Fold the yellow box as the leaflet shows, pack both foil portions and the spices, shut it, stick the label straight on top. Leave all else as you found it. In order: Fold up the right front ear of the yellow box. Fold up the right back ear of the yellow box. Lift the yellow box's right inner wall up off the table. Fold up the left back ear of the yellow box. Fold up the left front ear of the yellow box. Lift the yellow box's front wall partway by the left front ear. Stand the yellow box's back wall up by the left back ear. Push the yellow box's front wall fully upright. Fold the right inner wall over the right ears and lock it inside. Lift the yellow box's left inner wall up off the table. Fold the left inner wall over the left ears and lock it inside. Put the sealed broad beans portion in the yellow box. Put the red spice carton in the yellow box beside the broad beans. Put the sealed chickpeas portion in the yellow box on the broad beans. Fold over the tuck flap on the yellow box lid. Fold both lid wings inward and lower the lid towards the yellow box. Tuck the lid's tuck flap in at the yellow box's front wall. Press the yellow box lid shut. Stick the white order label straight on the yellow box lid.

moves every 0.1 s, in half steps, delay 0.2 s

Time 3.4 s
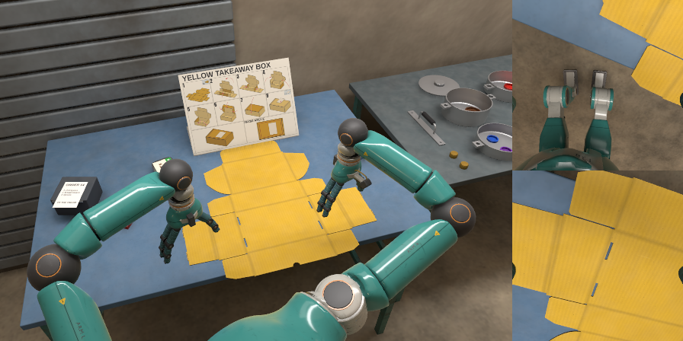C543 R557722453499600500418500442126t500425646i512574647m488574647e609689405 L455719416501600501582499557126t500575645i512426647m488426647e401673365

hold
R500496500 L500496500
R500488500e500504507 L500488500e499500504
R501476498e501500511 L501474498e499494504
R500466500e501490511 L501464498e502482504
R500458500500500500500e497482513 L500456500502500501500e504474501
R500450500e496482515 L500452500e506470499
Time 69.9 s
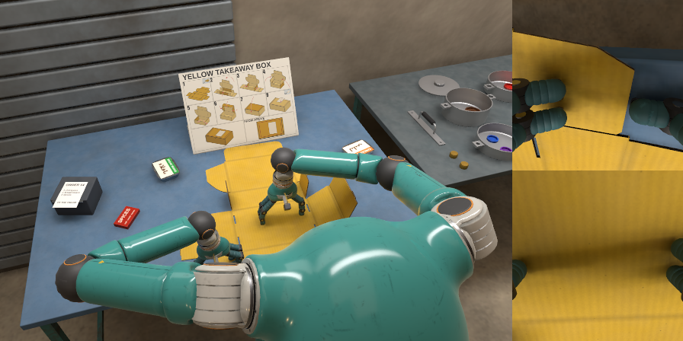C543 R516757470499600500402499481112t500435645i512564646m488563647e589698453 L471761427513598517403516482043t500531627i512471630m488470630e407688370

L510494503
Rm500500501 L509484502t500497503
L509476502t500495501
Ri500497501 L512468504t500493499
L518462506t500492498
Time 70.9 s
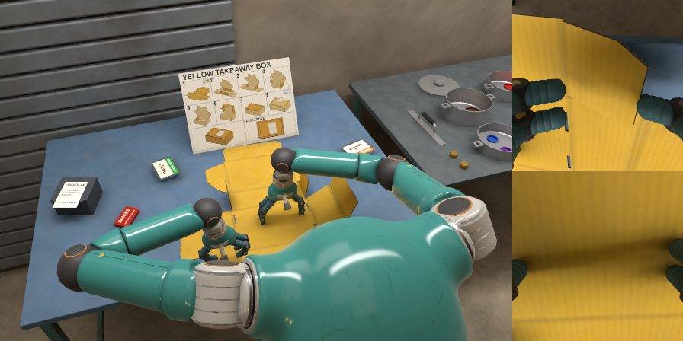C543 R516757471499600501402499481110t500435646i512562647m488563647e589698453 L477749427513598516403516481049t500536632i512471630m488470630e408684375

Rt500510502i500502500m500500499 L582512518501502496500
L575534514
Ri500502500 L564544511t500504505
Rt500508502 L556540513t500504504
Ri500503500 L547544511t500505504
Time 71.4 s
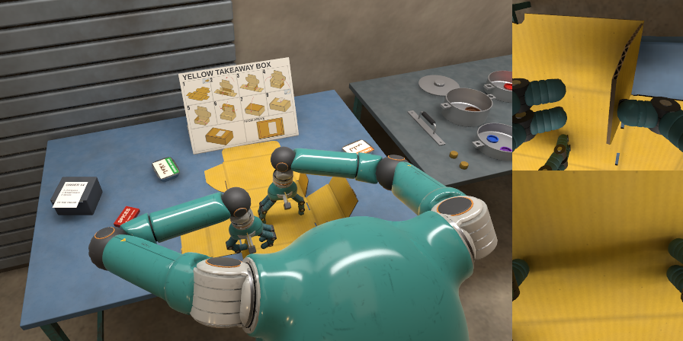C543 R516757471500600500402500480110t500436646i512562647m488564647e589698453 L495747431514598516403517482035t500523626i512470630m488470630e419692391

Rt500508501 L531540509t500505503
L518532506t500505502
Rt500507501i500504500 L508518503t500505501
L502502501
Rt500506502i500505500 L497472500t500503500
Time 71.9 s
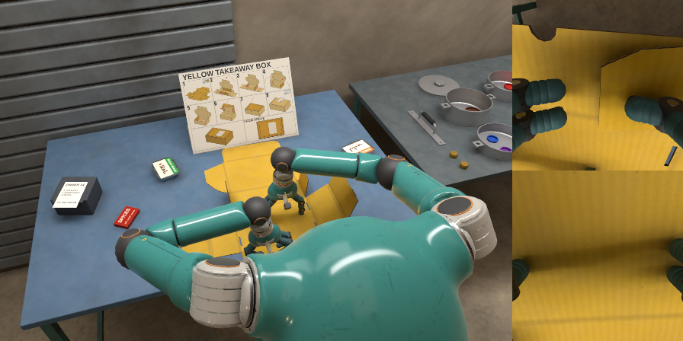C543 R516757471499600500402499480110t500436646i512562647m488564646e589698453 L506757433514598517403517482041t500529631i512470630m488470630e428701397

L496442502
Rt500505501 L496424502
L490420500t500500499
Rt500505501i500503499 L466430494t500499499
L443446492
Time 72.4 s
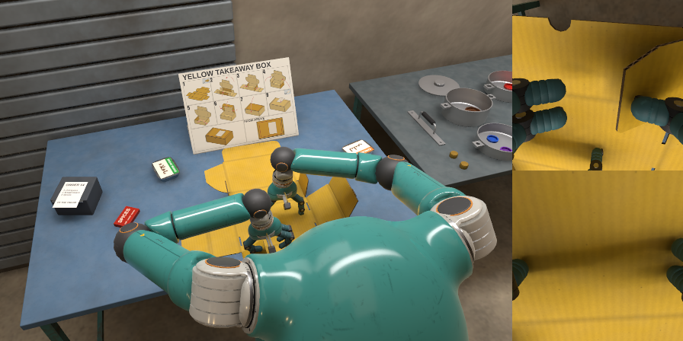C543 R516757471499600500402499480112t500436646i512564647m488564646e589698453 L506746433514597517403518482045t500533631i512471630m488470630e427696399

L434470490
Rt500504502 L443490489
Rm500501500 L466500494
Ri500499500 Lt500499500
Ri500498501m500502501
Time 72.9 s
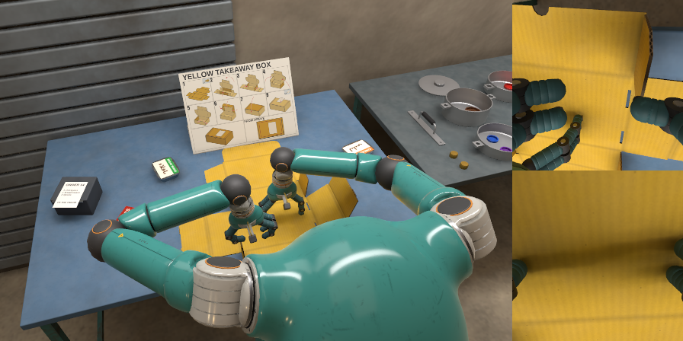C543 R516757471500600501402500480113t500435645i512567646m488563646e589698453 L493734431515597517403518482044t500532630i512471630m488470630e416686391

hold
Ri500498500m500503500 L499500502497496498500t500503501i500496503m500496503e497492500
R502526497m500503500 L493496500487482487500t500506507i500487514m500487514
R502528497t500505501 L487492500477466477500t500515515i500486515m500486515
Rm500504500 L484490498470458470500t500514513m500490510
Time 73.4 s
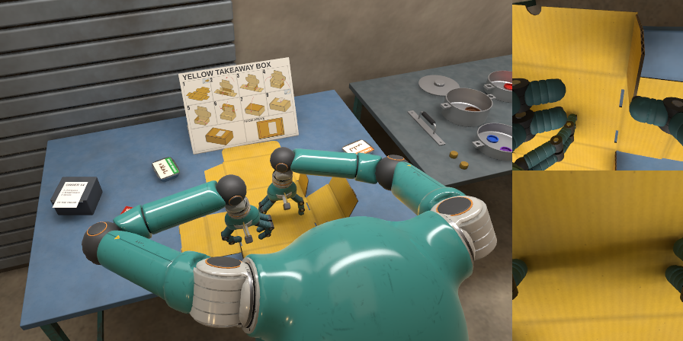C543 R516757471499600501402500481112t500435646i512565647m488563647e589698453 L492734430515597516403518481045t500531630i512470631m488470631e415685390

R502528497497500500500 L484490498468454466500t500509508i500493505m500493505
L484490498468452466500m500496502
Rm500504500 L484490498468454466500
L482490497468454466500t500502500
Rm500505499 L482490497468452466500
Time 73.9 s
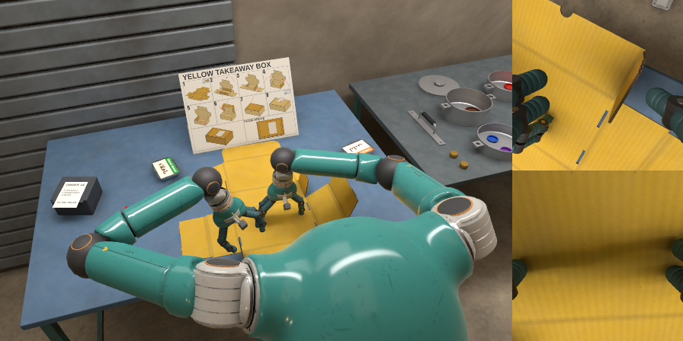C543 R516757471499600501402499480112t500435646i512564646m488563647e589698453 L489731429538593501426531441077t500547646i512453646m488453647e410684380

L484492495467452467500
L485492496468454466500
Rm500505499 L485494496470456464500
L488496496469458461500
Rt500504501m500505499 L495504496470464457500
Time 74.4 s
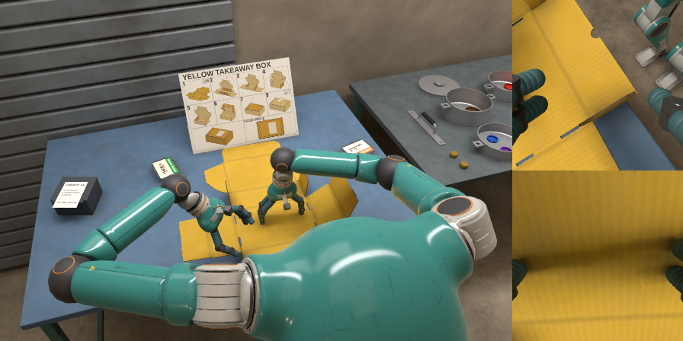C543 R516757471499600501402500480112t500435646i512564646m488563647e589698453 L486728427565576498469524408080t500549646i512452647m488452647e405685366

R502528497i500500501 L504512498473470449500
Rm500498500 L519522502483486447500
Rm500497501 L526532505493500447500
Rm500497501 L527532508500504454500
Rt500506502 L521524506503504467500
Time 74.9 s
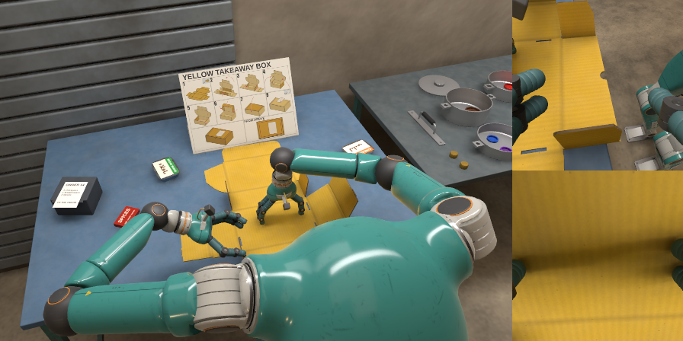C543 R516757471500600500402500480115t500434645i512564646m488568646e589698453 L486728426588546505503505400080t500549646i512452647m488452647e406695354

Ri500501501 L513514503503504482500
Rm500499500 Le504504505
hold
Rt500507502
L498506503
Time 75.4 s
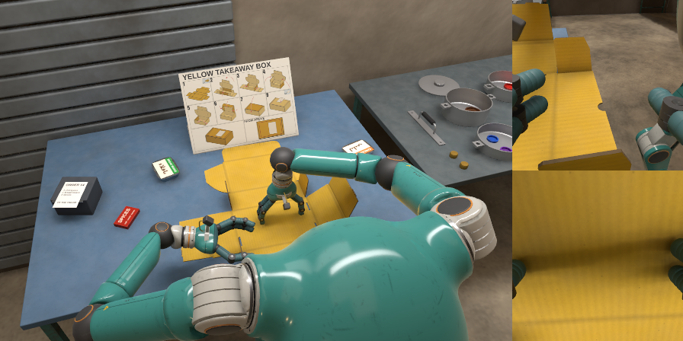C543 R516757471499600500402499480114t500434645i512564647m488565647e589698453 L492733427599517502501504400080t500549646i512452647m488452647e413710355

L499532502499500502500
Ri500502500 L500560503499500504500
L503576502499500504500
L502578504499500504500
L499556512
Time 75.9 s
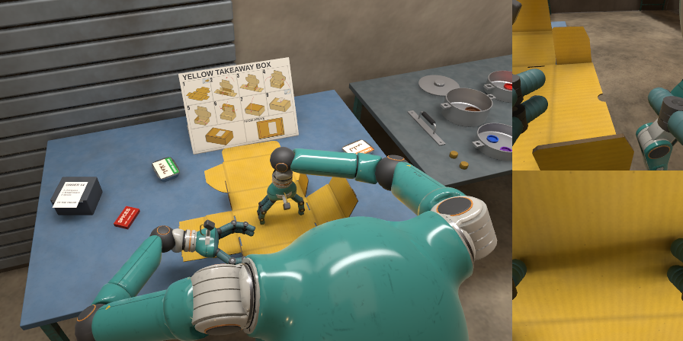C543 R516757471499600500402499480113t500434646i512564647m488564647e589698453 L492739427598518502501504400080t500549646i512452647m488452647e415712355

L495522519502502501500
Rt500507501 L494486528504502498500
L493462532505500494500
L492452537507500490500t500499500
L491454541507502490500e501492531
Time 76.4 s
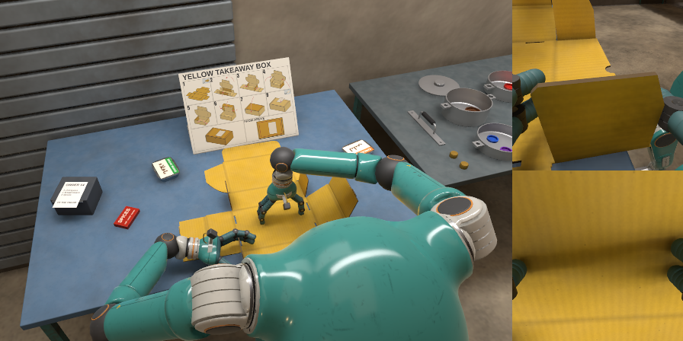C543 R516757471499600500402499480113t500434646i512564647m488564647e589698453 L491750429598520501500505400080t500549646i512452647m488452647e419717359

Rt500507502 L488462549507500490500e505494539
L487468556507500490500t500495500
L487476560507500490500
L487484563507500490500t500494500
L486496565508500493500t500494500
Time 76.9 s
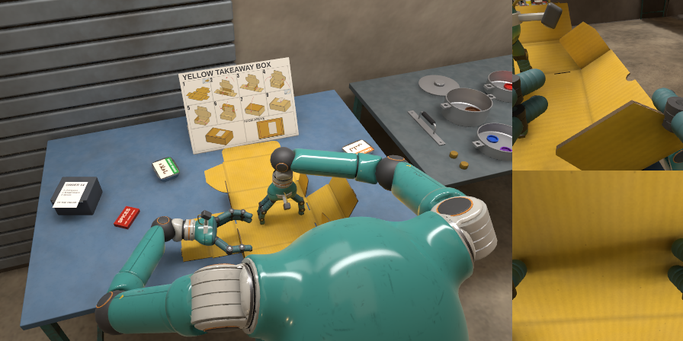C543 R516757471499600500402499481113t500435645i512564647m488564646e589698453 L489738441599511501500512401083t500552645i512452647m488452647e421716367

L485504562508502496500t500494500
L487514556507500500500
L490518546507500500500t500496500
Rm500499500 L493518535
L495516526504500501500
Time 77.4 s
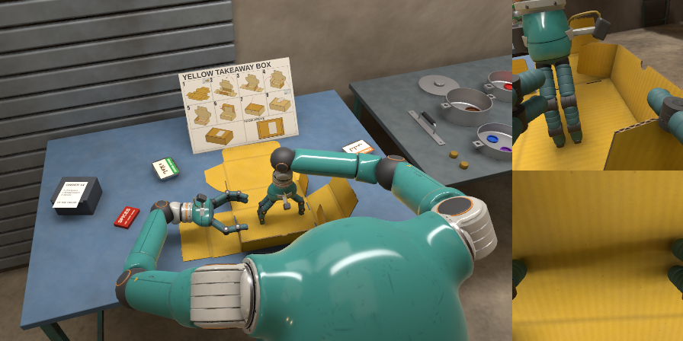C543 R516757471499600500402499481113t500435645i512564647m488565646e589698453 L486735456600505501501518402078t500547645i512452647m488452647e428716382

L495512516
Ri500501500 Lt500500501
Lt500501501
Rt500508502 Lt500501500
Rt500508503 L498502503499498502500t500501500
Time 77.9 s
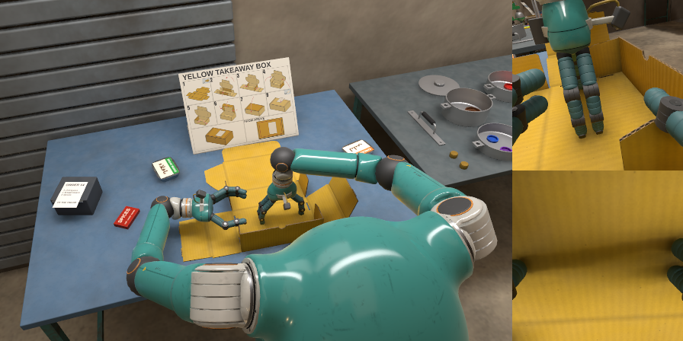C543 R516757471499600500402499481113t500434645i512564646m488564646e589698453 L485737462600505501500520402077t500546646i512452647m488452647e432716389

L490476510492492507500t500502500
L484450521481484511500e456466479
L483450552470476510500
Rm500500501 L484466586460470502500
L486486607454466498500
